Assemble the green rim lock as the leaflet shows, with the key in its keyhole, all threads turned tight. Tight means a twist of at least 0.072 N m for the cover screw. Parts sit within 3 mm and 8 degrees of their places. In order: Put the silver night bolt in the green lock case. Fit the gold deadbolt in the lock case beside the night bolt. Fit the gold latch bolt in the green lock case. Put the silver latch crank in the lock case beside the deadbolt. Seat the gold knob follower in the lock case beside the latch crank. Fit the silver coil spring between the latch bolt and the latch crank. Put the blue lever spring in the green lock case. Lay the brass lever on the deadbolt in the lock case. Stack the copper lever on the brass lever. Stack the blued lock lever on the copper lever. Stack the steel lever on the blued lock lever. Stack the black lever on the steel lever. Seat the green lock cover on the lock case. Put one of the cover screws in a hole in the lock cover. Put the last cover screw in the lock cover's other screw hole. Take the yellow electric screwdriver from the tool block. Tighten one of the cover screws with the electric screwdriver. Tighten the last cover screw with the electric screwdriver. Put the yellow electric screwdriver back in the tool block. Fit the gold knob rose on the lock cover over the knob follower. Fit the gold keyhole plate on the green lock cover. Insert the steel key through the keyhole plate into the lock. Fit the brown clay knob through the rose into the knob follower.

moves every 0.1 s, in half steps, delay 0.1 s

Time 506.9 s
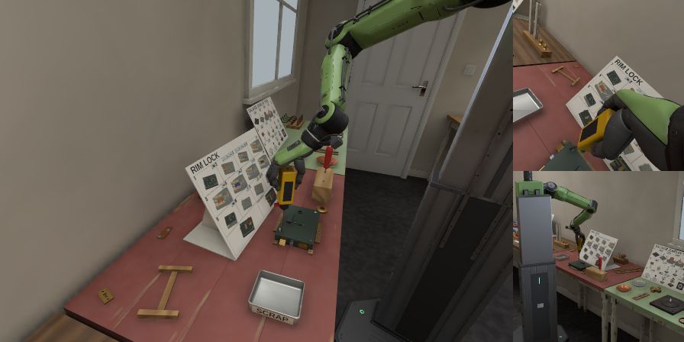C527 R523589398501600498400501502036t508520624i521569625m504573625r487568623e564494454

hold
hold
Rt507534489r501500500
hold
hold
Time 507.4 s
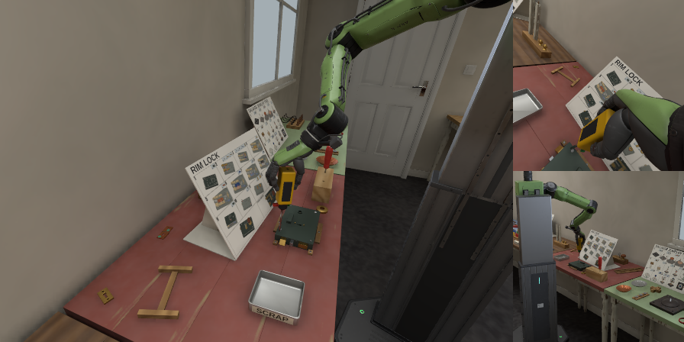C527 R522588398501600498400501502036t509520624i521569625m504573625r487568623e565495454

hold
hold
hold
hold
hold
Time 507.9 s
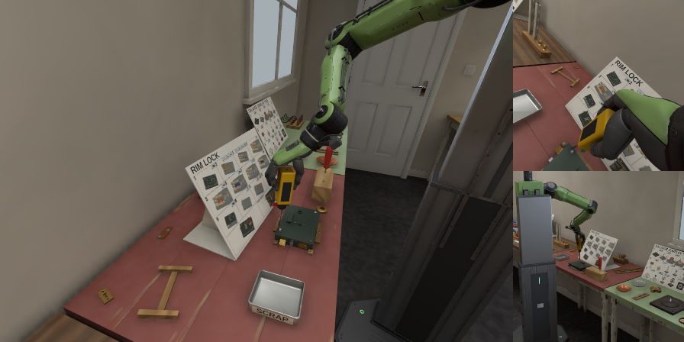C527 R522588397500600498400500502036t509520624i521569625m504573625r487567622e565495454

hold
hold
hold
hold
hold
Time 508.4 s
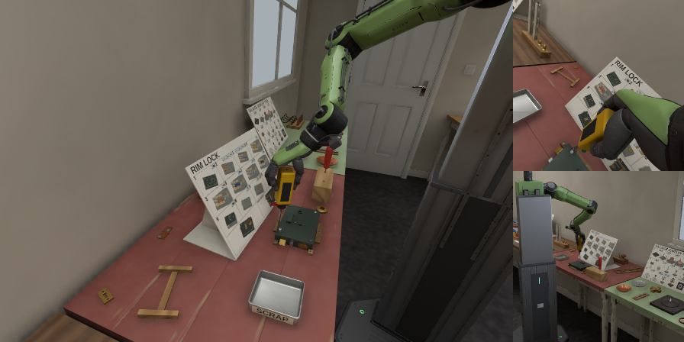C527 R522588398500600499400500502036t509520624i521569625m504573625r487567622e565495454

hold
hold
Rt505534489r501499500
hold
hold
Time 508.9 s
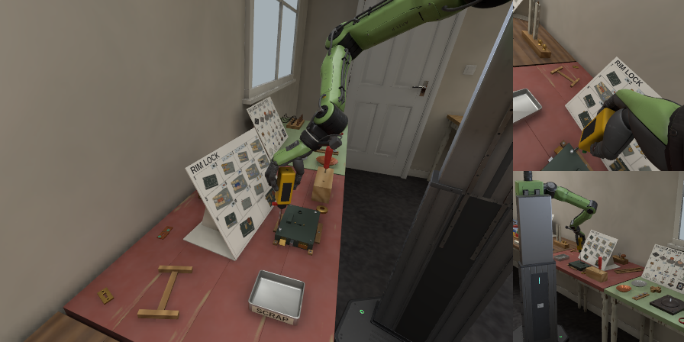C527 R522588398500600499400500502036t509520624i521569625m504573625r487567622e565495454

hold
hold
hold
hold
hold
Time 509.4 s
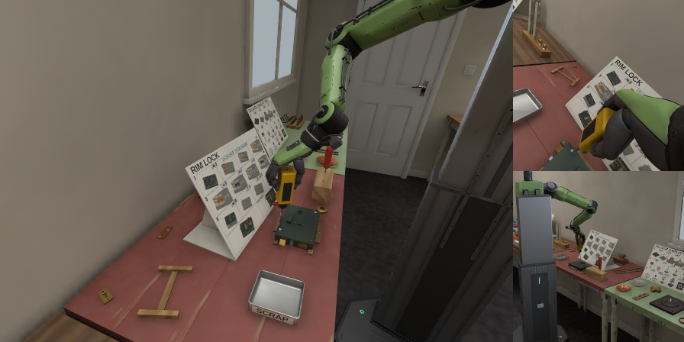C527 R522589398501600499400501502036t508520624i521569625m504573625r487567622e565495454

hold
R496506502500500500500
hold
hold
R494506499
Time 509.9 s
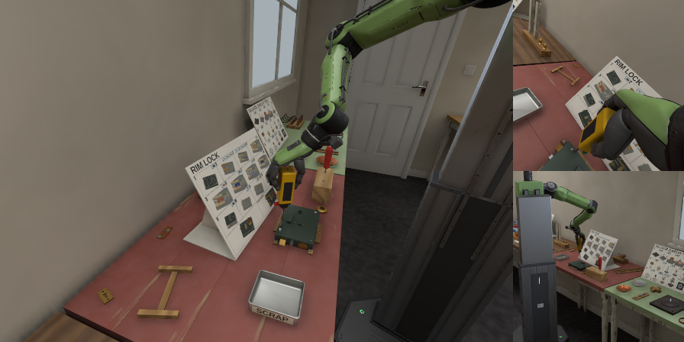C527 R523589398501600499400501502036t508520624i521569625m504573625r487567622e565494454

hold
hold
hold
hold
hold
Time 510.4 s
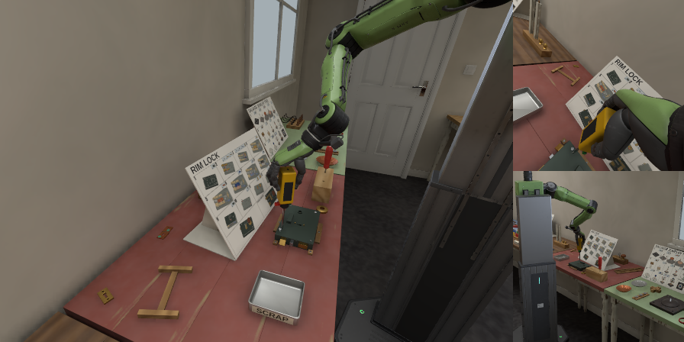C527 R523589398501600499400501502036t508520623i521569625m504573625r487568623e565494454

hold
hold
hold
hold
hold
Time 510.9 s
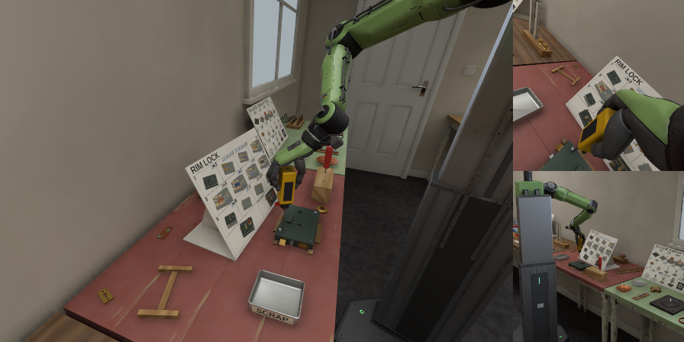C527 R523589398501600499400501502036t508520623i521569625m505573625r487568623e565494454

hold
hold
hold
hold
hold
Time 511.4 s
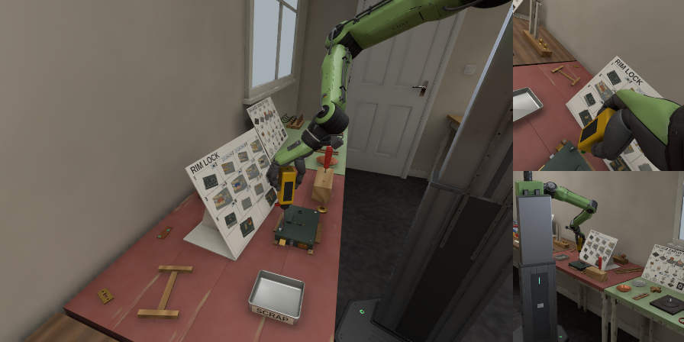C527 R523589398501600499400501502036t508520623i521569625m505573625r487568623e565494454

hold
hold
hold
Rt508534490m500486496r500499500
hold
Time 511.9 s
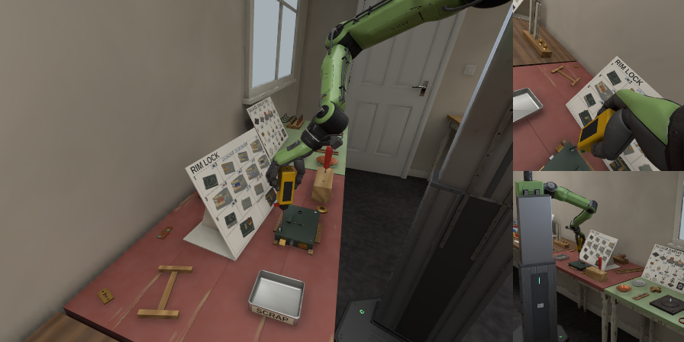C527 R522589398501600498400501502036t508520623i521569625m505573625r487568623e565494454

hold
Rr501501500
hold
hold
hold
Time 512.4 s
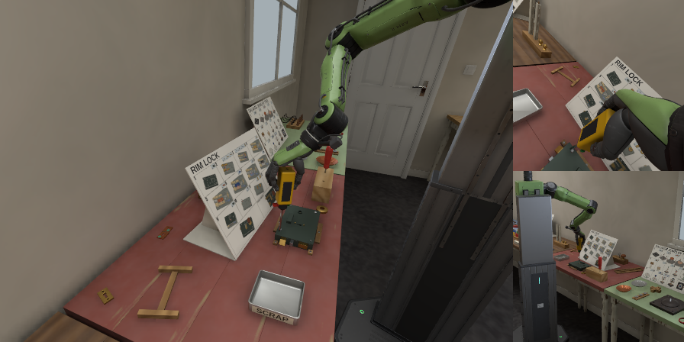C527 R522588398500600499400500502036t509520624i521569625m505573625r487568623e565495454

Rr501499500
hold
hold
R502502504t505534489r500501500
R502496504
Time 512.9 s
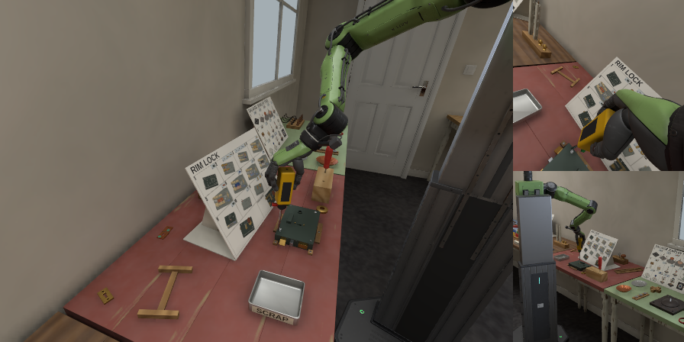C527 R522588398500600499400500502036t509520624i521569625m505573625r487567623e564495454

R502490504
R505482503
R506480501r501499499
R506484501
R503490502r501497499
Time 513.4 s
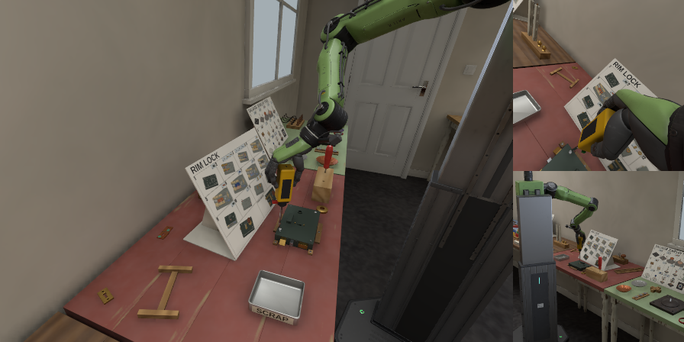C527 R522585398500600498400500502036t508520624i521570625m505573625r487568622e559488453

hold
hold
hold
R503498499
hold
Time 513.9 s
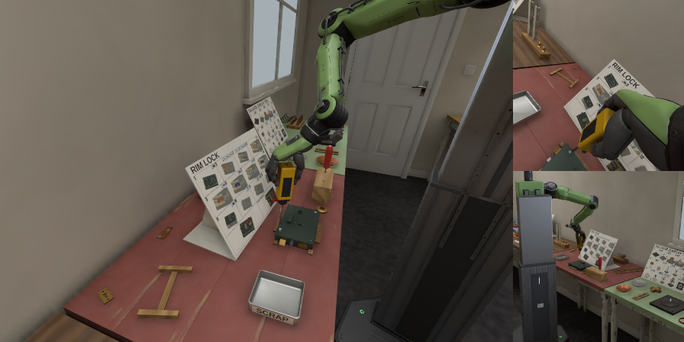C527 R522585398501600499400501502036t508520624i521570625m505573625r487567622e558487453

hold
R502500497
R505500496
R505500496
R503500495
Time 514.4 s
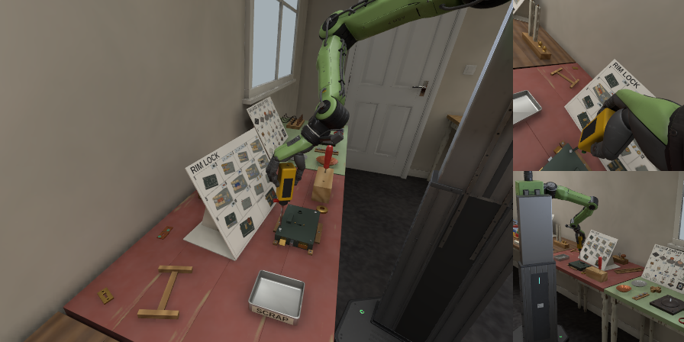C527 R522585398501600499400501502036t508520624i521570625m505573625r487567622e560488453

R502502497
R501504498
R500504500
R501502498
hold
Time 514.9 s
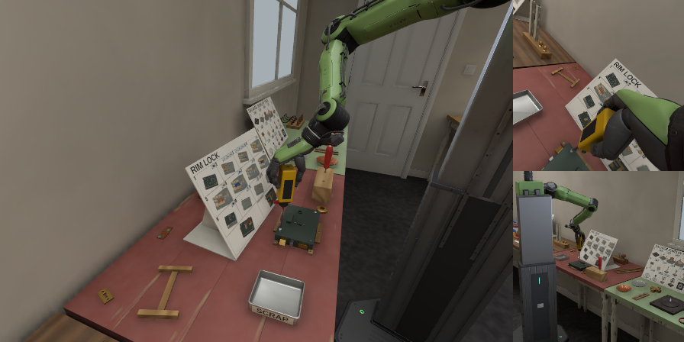C527 R522586397500600499400500502036t508520624i521570625m505573625r487567622e562491454

hold
R500498500
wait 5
R500500500
hold
R501502498
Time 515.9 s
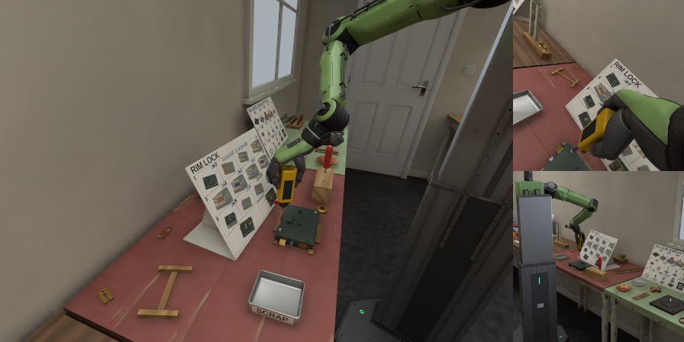C527 R522587397500600499400500502036t508520624i521570625m505573625r487567622e562492454

R501502498
hold
hold
hold
hold
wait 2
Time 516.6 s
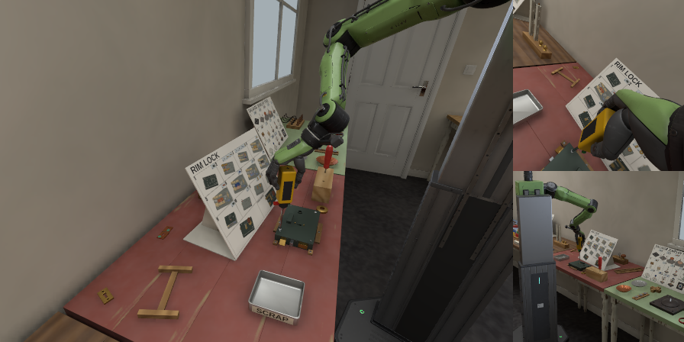C527 R522587397500600499400500502036t508520624i521569625m505573625r487567622e563493454

R500500500
R500502500
R500504500
R500506500
R500508500
R500510500
R497512501
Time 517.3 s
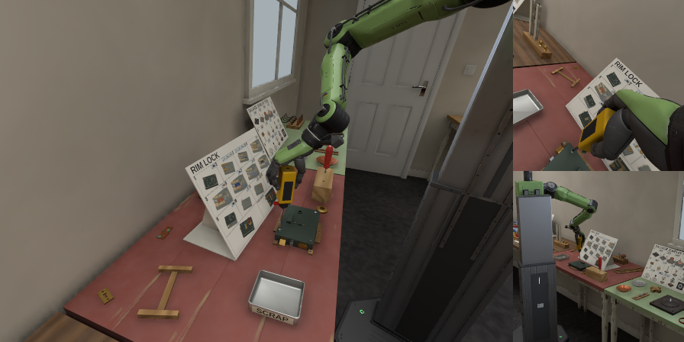C527 R523587397500600499400500502036t508520624i521569625m505573625r487567622e564494454

hold
R498514503
R498516503
Rt509534489i500483495m500488497r501494498
R495516504
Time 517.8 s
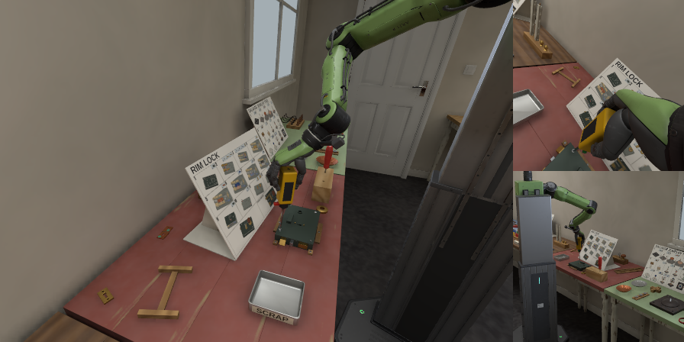C527 R523588396500600499400500502036t508520624i521569625m505573625r487567622e565495454

hold
R497516505
hold
hold
hold
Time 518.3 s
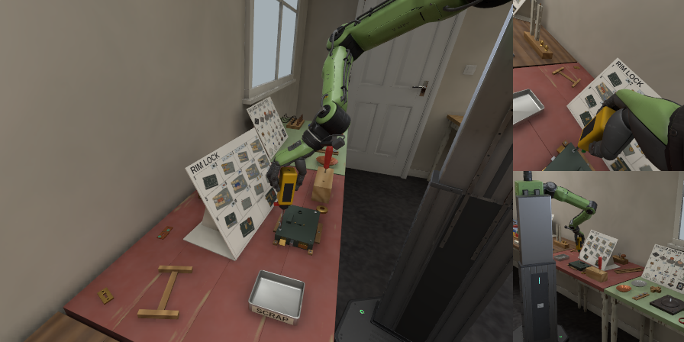C527 R523588396500600499400500502036t512520624i522570625m505572625r487564621e565496454

hold
hold
hold
hold
hold
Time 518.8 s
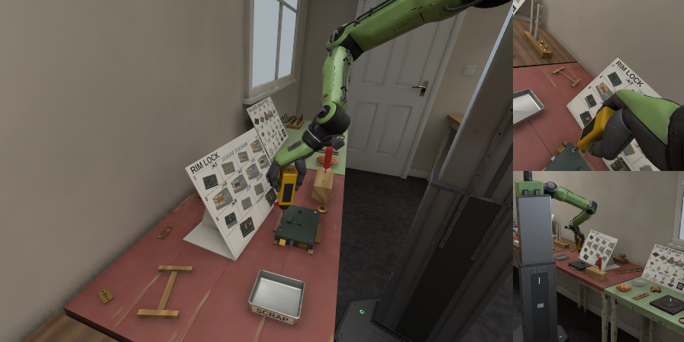C527 R523588396500600499400500502036t512520624i522570625m505572625r487564621e566496454

hold
Rt507534489r501498500
hold
Rt514533490i498484496m499485496r501496499
hold
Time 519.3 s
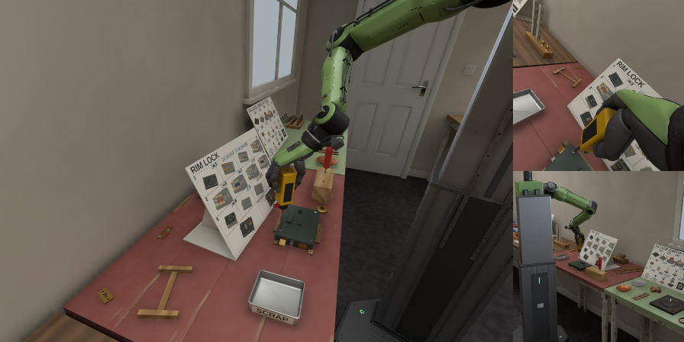C527 R522589396500600499400500500035t501522622i523568624m507576626r487567622e565496454

Rt523533491i498487496m497483495r501492498
Rt524533490
R499506509501500498500t526534490
R499504509501494498500
R499500506501490498500t527535489i497487496r500495498
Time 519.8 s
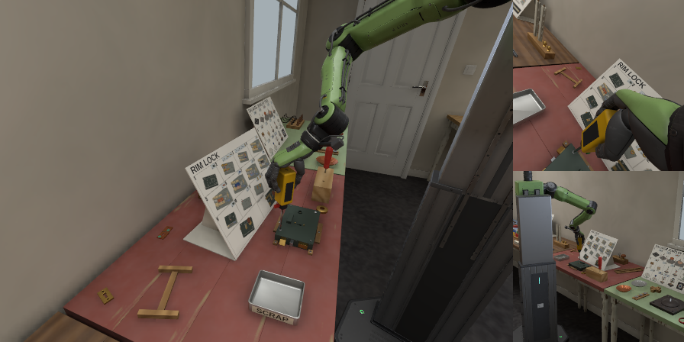C527 R522588396501600499400501497035t501521622i523567624m507575625r487566622e564494454

R498496503501490498500
R499496502501488498500t526536488r500498499
R500496500503488499500
R498496499503488499500
R499496497503490499500i499485495m498486496
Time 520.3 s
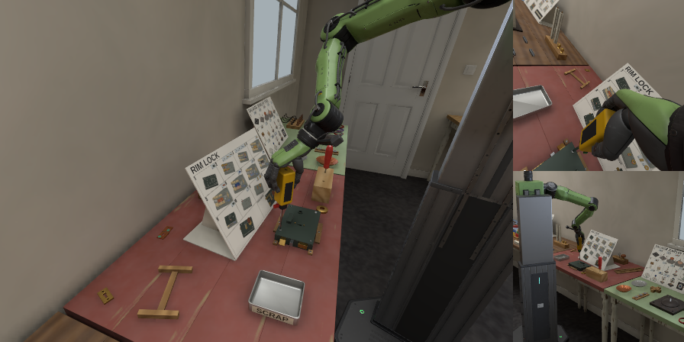C527 R522588396503600501402503482036t508520624i522569625m505574625r487564621e560489453

R499498497501492498500
R499500497500494500500
R501498498502496501500
R501496498502498501500
R501494498503498499500t518535488i498482495r500501500
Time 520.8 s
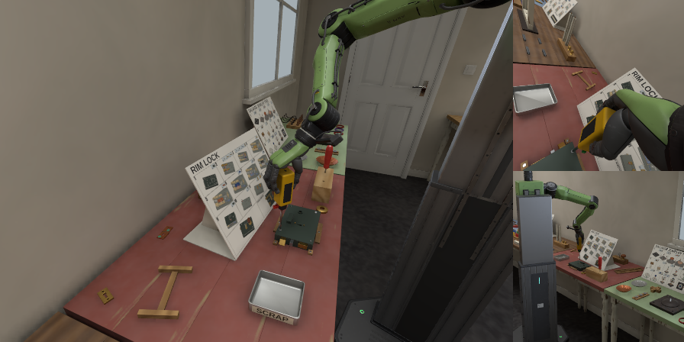C527 R521588396504600503404504473037t512521624i522570625m504574626r487563621e558487452

R500490496503496499500
R501488494503496499500
R502486492502498501500t515535488r500499500
R502484492502498501500
R503482490502498501500
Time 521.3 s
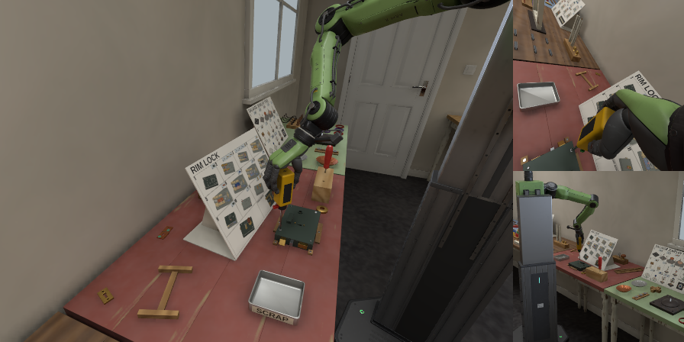C527 R521588396504600505406506468037t514521624i522571625m503574626r487564621e555484451

Rt504534489m501486496r501500500
hold
hold
hold
hold
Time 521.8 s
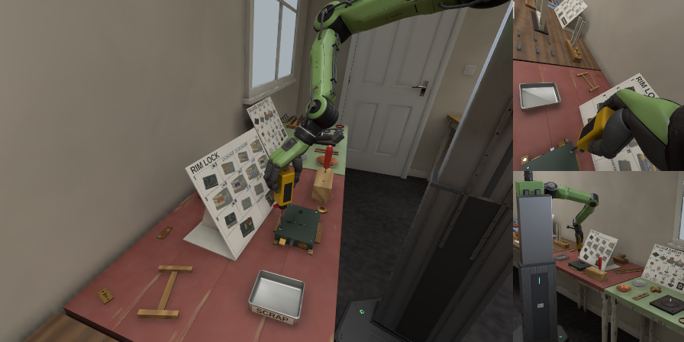C527 R521586395504600505406506467036t515521624i521572625m504574626r487563621e553482450

hold
hold
hold
R501494498
R500490496
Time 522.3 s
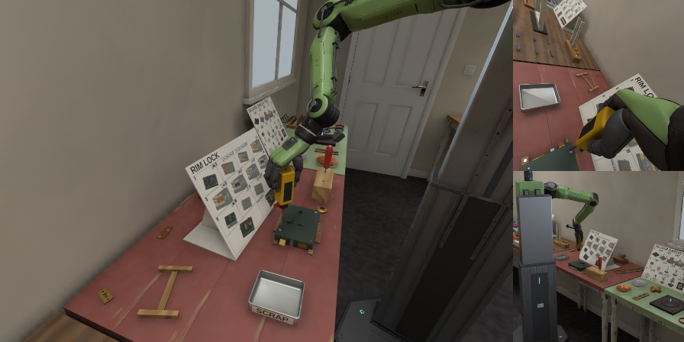C527 R521586395504600505406506467036t515521624i521572625m504574626r488563621e553481450

R499486495503500499500
R499484495
R501478491507500500500
R505470482508500502500t503533488r500501500
R514458467508498507500
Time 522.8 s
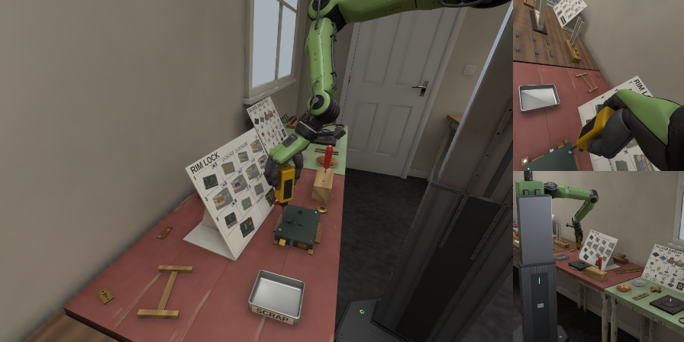C527 R521582394504600509406507467036t515521624i521572625m504574626r488563621e543473442

R524450454506498510500
R527446444499496509500
R525452440494494506500t502533489r500499500
R517462450494494503500
R513472466495496504500
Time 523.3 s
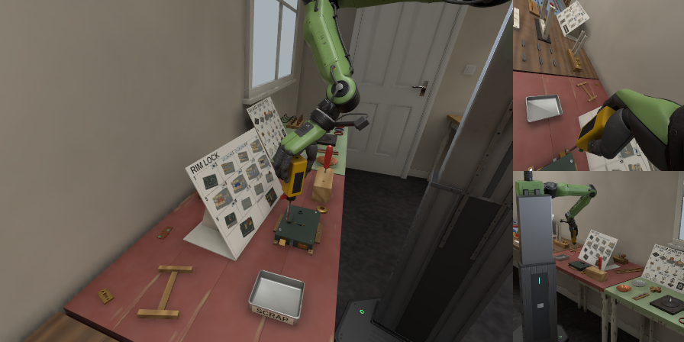C527 R526570381498600509407501464036t515522624i521572625m504574626r487563621e537466433

R507484483r501501500
hold
hold
hold
Rr500499500
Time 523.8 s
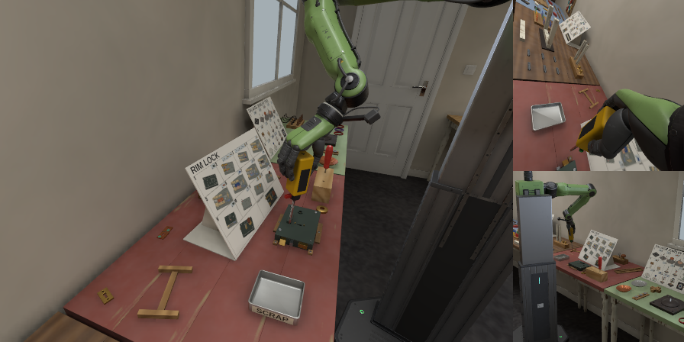C527 R527567378496600507407499463036t514522624i521572625m504574626r488564621e537467434

hold
hold
R501500498r500501500
hold
hold
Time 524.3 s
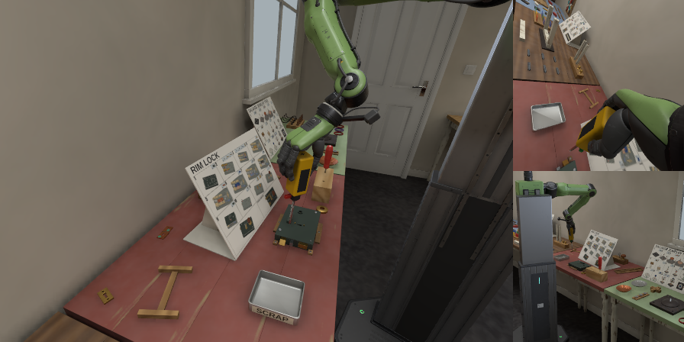C527 R527567378496600507407499463036t514522624i521572625m504574626r487564621e537466433

Rr501499500
hold
B499500497
Rr500501500 B494500487
B488500472
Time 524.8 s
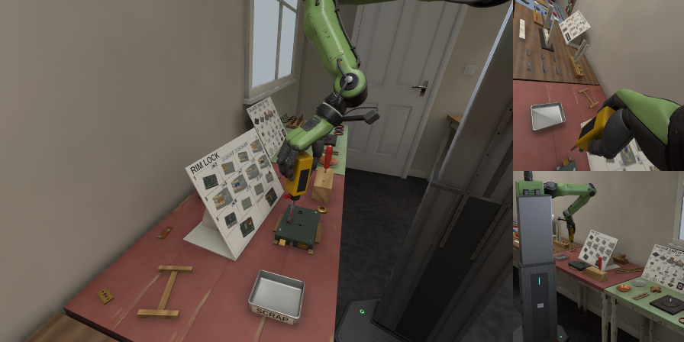C527 R527567380497600508406500465036t514522624i521572625m504574626r487564621e538466436

R504498505 B482501459
Rt502532489r500499500 B477501449
R506498506 B472501441
B469501435
Rr501501500 B467502429
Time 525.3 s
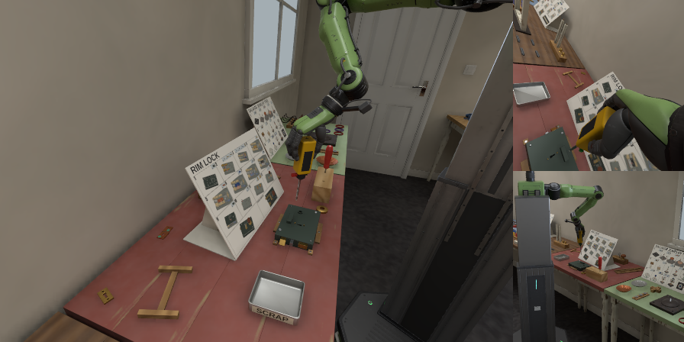C527 R539568416498600508401499485036t514522624i521572625m504574626r487563621e562467468

B467502427
B469501430
Rr500499500 B472501437
B476501444
B481500455
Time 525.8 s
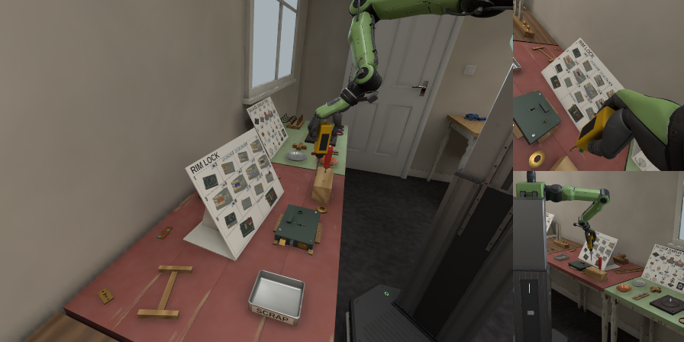C527 R563567454500600508400499509036t514522624i521572625m504574626r487564621e598467499

B487500468
Rr500501500 B493500482
R496500495
hold
Rr501499500
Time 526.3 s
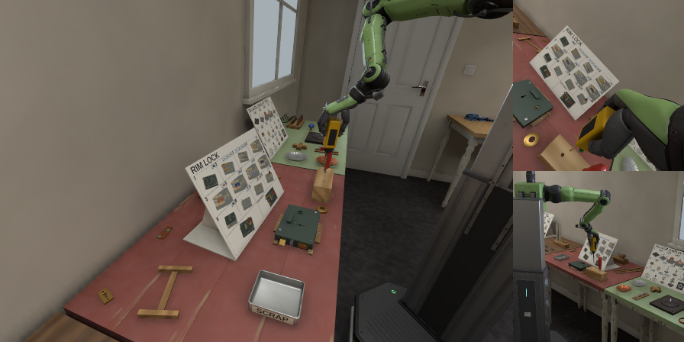C527 R570567461500600508401499515036t514522624i521572625m504574626r487564621e607467505

hold
hold
hold
Rr500501500
hold
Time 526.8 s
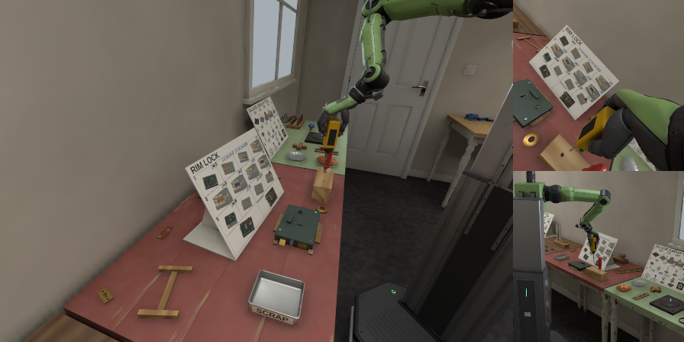C527 R570567462501600508401499515036t514522624i521572625m504574626r487564621e607467505

hold
Ri500480494r500499500
R502498501
R503500502497504501500
R506504506495510501500
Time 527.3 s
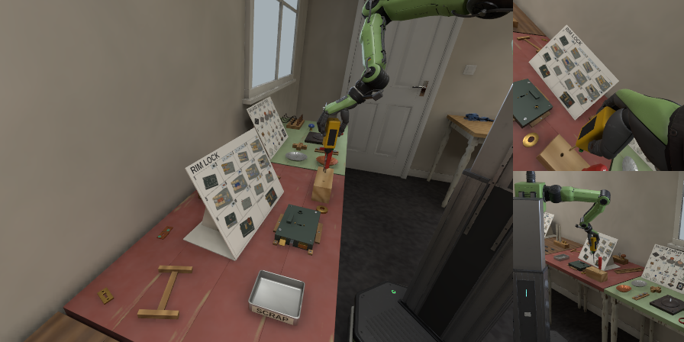C527 R570568462500600507401499517036t514521624i523571625m504574626r487564621e608467505

R508510509490516501500i498481494m500486495r501501500
R509516512489516503500
R506522510492506502500
R502526504496492500500t503532489r500498500
R500528500498486499500
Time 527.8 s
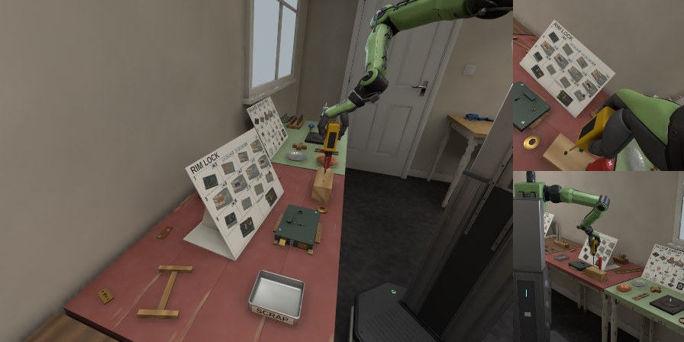C527 R572572464500600501403500523036t514521624i522572625m504574626r488564621e622477510

R499526497500488500500
R500520496499492502500r500502500
R500512496499494502500
hold
Rr501498499
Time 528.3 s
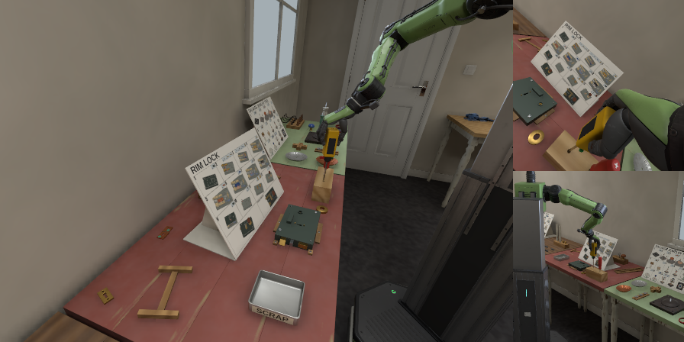C527 R572577464500600500401500516036t514521624i522572625m504574626r487564621e632487510

hold
hold
hold
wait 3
R500496500
hold
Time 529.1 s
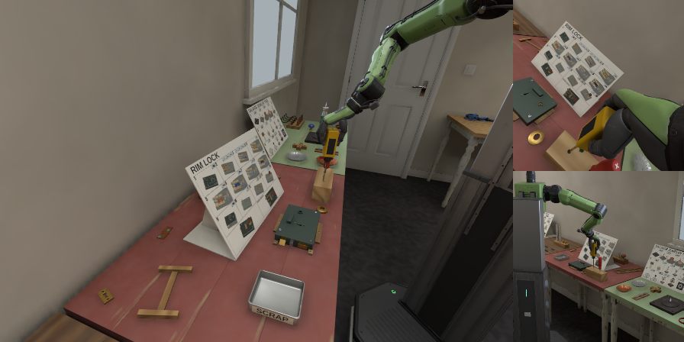C527 R571577464500600500401500516036t514521624i522572625m504574626r488564621e631486510

hold
R503498499500500500500
R503500499
R501504498500498500500
R500506500502496501500
R500508500500494500500
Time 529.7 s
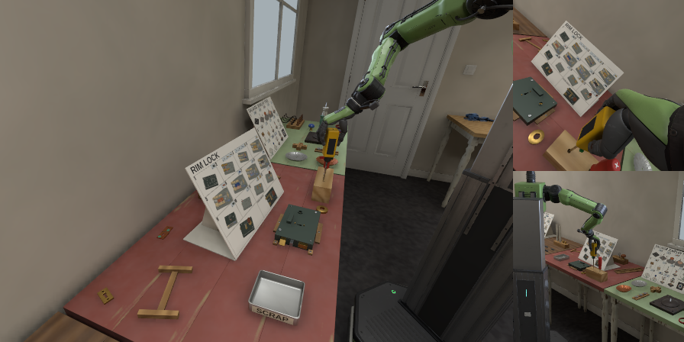C527 R572578464500600501401500515036t514521624i522572625m504574626r488564621e633488510

R500508500500494500500
R501508498500494500500t504533489r500498500
R501506498
R501506498500496500500
R499504497500496500500r500502500
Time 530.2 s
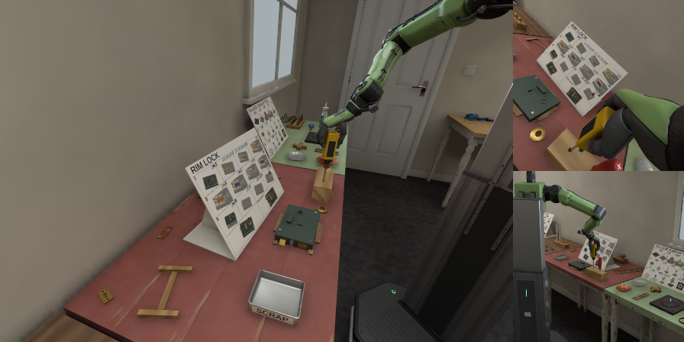C527 R572580464500600500401500510036t515521624i522572625m504573626r487563621e635490509

hold
hold
Rr501498500
R499506502e500508500
R500520500e500520500
